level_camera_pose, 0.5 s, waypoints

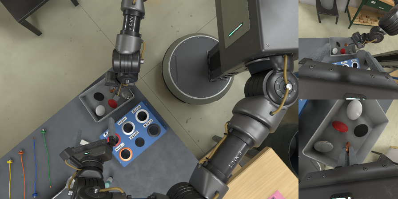R -156 896 104, -39 90 -17, -92 -39 9, 8. L -177 666 -55, -10 66 74, 93 -19 30, 110. Camera 940, 0 100 5, 100 0 0
R461724276461590483408461509008 L456667236490566574593481530110

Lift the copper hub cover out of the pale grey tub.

R462725276462591483408462508000
